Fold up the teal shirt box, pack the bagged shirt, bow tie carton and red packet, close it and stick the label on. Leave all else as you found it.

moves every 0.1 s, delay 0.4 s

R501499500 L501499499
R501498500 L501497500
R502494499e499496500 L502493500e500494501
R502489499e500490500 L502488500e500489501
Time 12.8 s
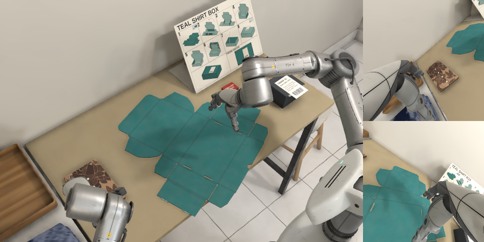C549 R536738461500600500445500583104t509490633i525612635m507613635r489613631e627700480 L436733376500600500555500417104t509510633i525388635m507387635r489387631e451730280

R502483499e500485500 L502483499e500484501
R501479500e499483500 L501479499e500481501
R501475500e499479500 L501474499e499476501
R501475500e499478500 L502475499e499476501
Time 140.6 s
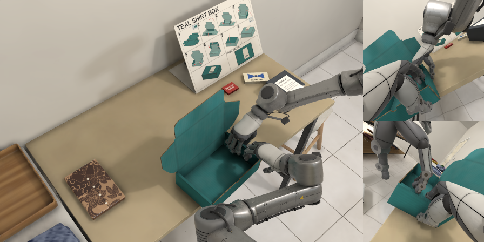C549 R554777454484598488423480439006t516536635i524557634m507561634r489563632e650692459 L568767435482595524567530432062t513485634i527401633m506413635r489413632e522725355

R499499500t500499500i500501500m500501500r500501500 L492494504488498495500i497528501
L490487500i497529499e493490504
R500497499t500499500i500501500m500502500r500501500 L487483491i497524498
R501495497t500499500r500501500 L478479482497500497500i499508499
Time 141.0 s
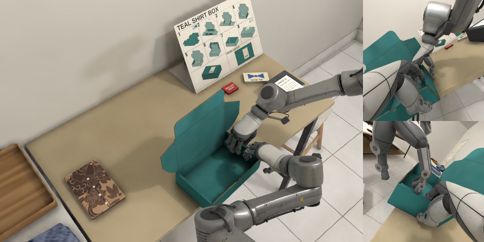C549 R554777454484598488423480439006t516536635i524557634m507560634r489562632e650692459 L568767435481595525566531432061t513485634i526401634m506413635r489413632e522726355

R501495496501499499500t499496500i500504500m500504500r500504500 L469478476501501496500i501490500
R499497496503498497500t499493499i500510500m500508500r500508499 L461481474506502493500i501486501e454495462
R498498497505498495500t499492499i500513500m500511500r500510499 L456485475510503491500i501486500e450494451
R497497497505498494500t499491499i501514501m500512501r500510500 L455487476512503489500i501490500e452495442
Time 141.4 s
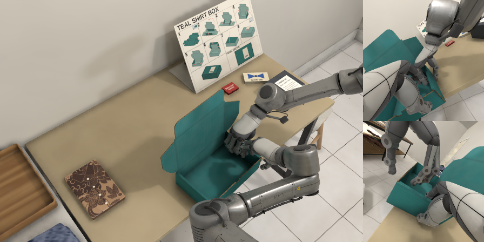C549 R553777455485598487423480439010t516535635i524559635m507562634r489564632e650691460 L564762435484597516568523431047t513485634i523431635m506413635r489413632e519723356

R498497497505497494500t499491500i501513501m500512501r500511500 L457488476512504488500e457495435
R499497497506497494500t498490500i500512501m500512501r500511500 L457488476512504488500e462494430
R499497496506497493500t499491500i500510500m500510500r500510500 L458489476513504488500e468492428
R499497496506497493500 L458490477513504488500e474489428
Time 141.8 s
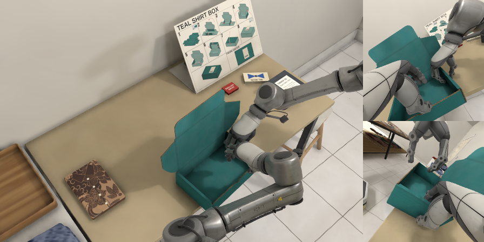C549 R553776454489599491424485437024t515529634i524568635m507570634r489571631e648688460 L549754426494597525568522430052t513485634i524419635m506413635r489413632e501721340

R498497497506497494500 L457492478512503487500e481488430
R498497497505497494500 L458494480511503485500e488487434
R499500497505497494500 L459497481510503484500e494488440
R499509498 L460498482509503484500e498489448
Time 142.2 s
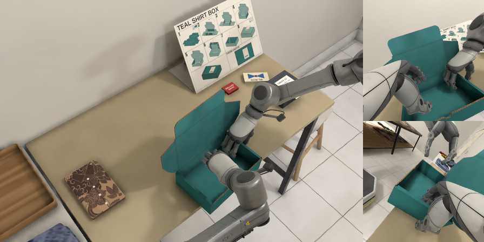C549 R553775454498600498426497433050t513517634i525583636m507584635r489584631e642681461 L532749417512590541568523431055t513485634i525413635m506413635r489413632e485718311

R500517499 L461500482509502484500e502492455
R504519501 L461500483509502485500e504494462
R505513503 L461499484508503485500e506498469
R505511503i500501500 L461499483508503484500e507501475
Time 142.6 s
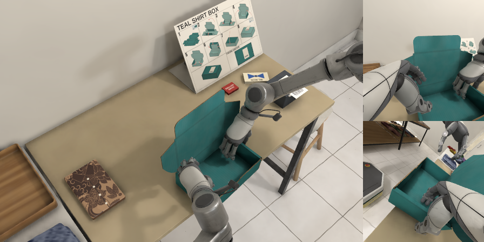C549 R552774453507600507429509430056t513515634i525586635m507587635r489587631e635675460 L515745408532578554569520431055t513485634i525413635m506413635r489413632e479712283

R504511502 L466500486508502486500e505501482
Ri500500501m500499501 L481500493505501492500e503501492
L495500499
hold
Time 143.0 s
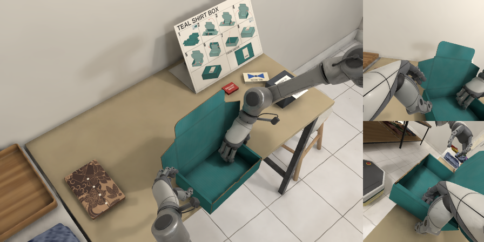C549 R552779453507600507429509430056t513515634i525586635m507587635r489587631e634679460 L499745401550562561570512430055t513485634i525413635m506413635r489413632e481709266

hold
Ri499501501m499500501
hold
L501500502
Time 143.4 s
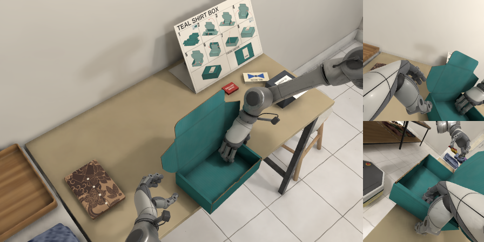C549 R552779453506600505429508430056t513514634i525586635m507587635r489587631e635680459 L489744397559550564570509429055t513485634i525413635m506413635r489413632e482709261

L502500503
hold
Ri500502501
hold
hold
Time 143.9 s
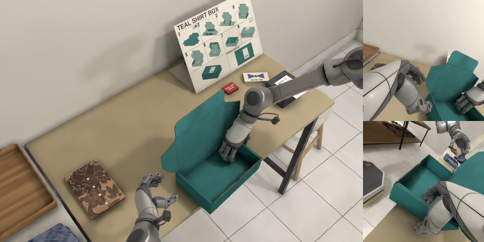C549 R552779453506600505429508430056t513514634i525586635m506587635r489587631e635680460 L490744397559550564570509429055t513485634i525413635m506413635r489413632e482709261

L494499512
L484499527
L483500532
Rm500499501 L488500526
L498499517
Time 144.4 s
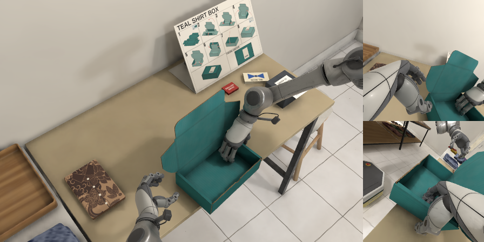C549 R552779453505600505429508430056t513514634i525586636m506587635r489587631e635680460 L490744397559550564570509429055t513485634i525413635m506413635r489413632e482709261

L506499511500500500500
L516500510
Ri499503500 L525500513
L524499509
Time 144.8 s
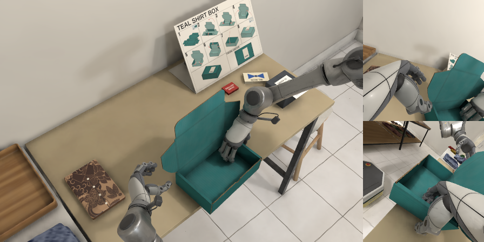C549 R552779453506600505429507430056t513514634i525586636m506587635r489587631e635680460 L484744408559550564570509429055t513485634i525413635m506413635r489413632e479708272

L516499502
Rm500500501 L512499492
L514500483
L518503478
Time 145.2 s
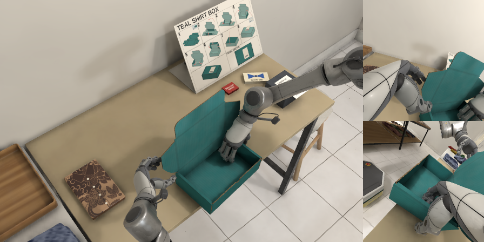C549 R552779453505600505429508430056t513514634i525586636m506587635r489587631e635680460 L489744413559550564570508429055t513485634i525413635m506413635r489413632e479711276

L520506478i500502500
L523508481i500504500
L523509486i499505500m500502500
L522507493i499506500m500503500
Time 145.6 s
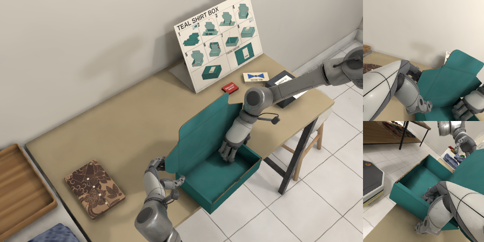C549 R552779453505600505429507430056t513514634i525586635m506587635r489587631e635680460 L496744410559550564570509429056t513485634i525412635m506413635r489413632e481714273

L518503500i499507500
Ri499503501m501499501 L517499510i499508500e498503512
L517496519i500509500e495502522
L514493526i500509500m500499500e494502528
